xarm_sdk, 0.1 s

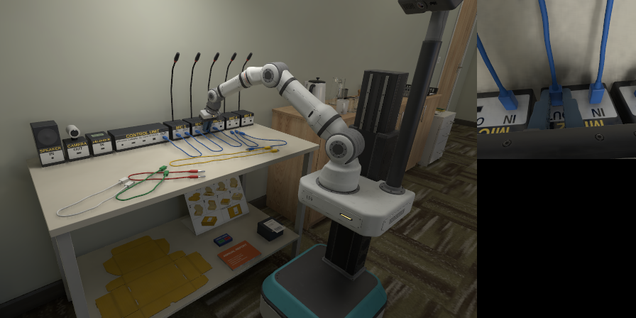R 162 -771 843, 0 -43 -90, 100 0 0, 15. Base. Camera 1000 507 1301, -60 -70 -38, -77 63 3
arm.set_servo_cartesian([162.1, -771.0, 843.3, 179.8, 25.4, 89.8])
arm.set_gripper_position(114)
base.move(0.0, 0.0, 0.0)

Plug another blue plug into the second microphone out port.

arm.set_servo_cartesian([162.4, -781.8, 842.9, 180.0, 27.2, 89.9])
arm.set_gripper_position(0)
